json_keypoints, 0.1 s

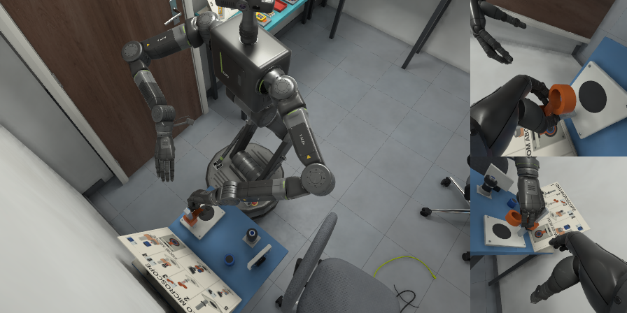R 450 66 987, 29 19 -94, 45 84 31, 96, tips 15 -12 123, 21 106 124, 4 106 125, -13 107 122, -28 104 102. L 463 261 924, 54 11 -83, -19 98 0, 24, tips 16 -26 125, 24 -65 126, 6 -65 125, -10 -42 56, -22 -42 51. Base. Camera 590 708 2126, -29 -40 -87, -78 62 -2
{"right": {"points": [415.7, 43.3, 1099.9, 424.5, 17.6, 969.4, 476.3, 115.0, 1005.2], "thumb": [15.0, -12.1, 123.1], "index": [21.1, 105.7, 124.2], "middle": [4.0, 106.3, 125.3], "ring": [-12.5, 106.7, 121.6], "little": [-28.2, 104.4, 102.2]}, "left": {"points": [397.3, 248.6, 1024.1, 458.6, 283.1, 924.3, 466.8, 239.6, 924.1], "thumb": [15.7, -26.1, 124.5], "index": [24.0, -65.2, 125.6], "middle": [6.5, -65.5, 125.5], "ring": [-9.9, -42.4, 56.1], "little": [-21.6, -41.6, 51.2]}, "base": [0.0, 0.0, 0.000]}

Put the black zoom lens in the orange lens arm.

{"right": {"points": [415.4, 43.2, 1100.0, 424.2, 17.5, 969.5, 476.0, 114.8, 1005.4], "thumb": [14.9, -12.0, 123.1], "ring": [-12.6, 106.7, 121.6]}, "left": {"points": [397.1, 248.4, 1024.1, 457.4, 288.2, 924.4, 467.6, 234.1, 924.2], "thumb": [14.8, -20.9, 124.5], "index": [24.0, -71.1, 125.6], "middle": [6.4, -71.8, 125.5], "ring": [-9.9, -40.4, 60.3], "little": [-21.6, -40.0, 55.8]}, "base": [-0.2, 0.0, 0.000]}
